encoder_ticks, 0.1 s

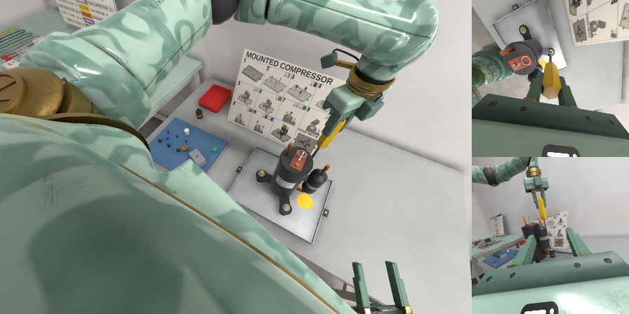R joints -34 11 3 113 150 -62 74, 293 -162 215, 68 69 25, 71 -70 1, 60. L joints 100 23 -98 95 126 -101 -8, 467 78 315, 0 1 -100, 94 -35 0, 28. Torso joints 404. Base. Head 44 59. Camera 94 47 665, 37 36 -86, 69 -72 0
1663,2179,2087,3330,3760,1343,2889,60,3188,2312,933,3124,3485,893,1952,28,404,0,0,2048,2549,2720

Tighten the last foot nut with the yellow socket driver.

1663,2179,2088,3330,3760,1343,2889,60,3185,2311,932,3124,3480,896,1952,18,404,0,0,2048,2547,2719
